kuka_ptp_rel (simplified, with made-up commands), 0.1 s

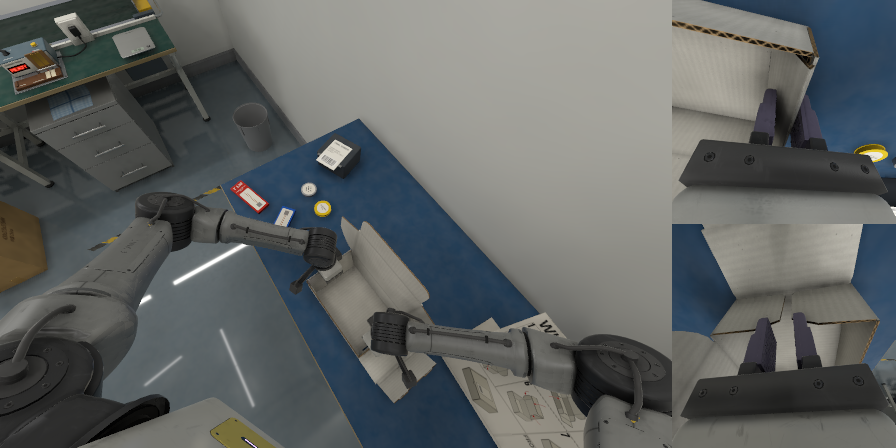R joints 67 20 -121 115 48 -71 45, 305 -53 79, 7 -3 -100, -90 42 -8, 23. L joints 43 40 -85 105 52 -73 43, 384 156 59, -3 -8 -100, 42 90 -8, 19. Torso joints 492. Base. Camera 214 31 820, 38 21 -90, 48 -88 0

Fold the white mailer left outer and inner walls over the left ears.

R: PTP_REL {A1 -0.01, A2 -0.06, A3 0.03, A4 -0.02, A5 0.03, A6 -0.02, A7 0.02}
R: GRIP(23.6)
L: PTP_REL {A1 -0.11, A2 -0.45, A3 -0.43, A4 -0.72, A5 -1.22, A6 -0.65, A7 0.60}
L: GRIP(11.0)
